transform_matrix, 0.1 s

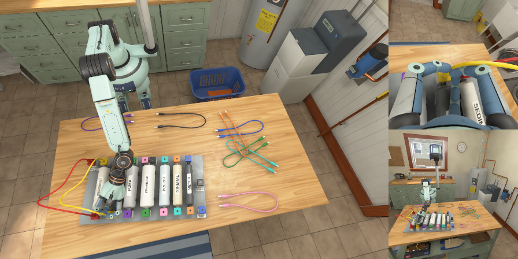R 809 -57 98, 72 -47 -51, -58 -81 -8, 0, tips 0 -13 135, 1 0 129, -4 8 130. Base. Camera 884 261 937, -42 12 -90, 18 98 4
matrix: 0.374 -0.581 0.723 0.809 -0.353 -0.810 -0.469 -0.057 0.858 -0.080 -0.508 0.098; gripper: 0.000; thumb: 0.000 -0.013 0.135; index: 0.001 0.000 0.129; middle: -0.004 0.008 0.130
base: 0.000 0.000 0.000

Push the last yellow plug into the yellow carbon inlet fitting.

matrix: 0.384 -0.581 0.717 0.809 -0.350 -0.811 -0.469 -0.057 0.854 -0.071 -0.515 0.079; gripper: 0.021; thumb: 0.000 0.012 0.112; index: -0.022 -0.012 0.103; middle: 0.017 -0.010 0.105
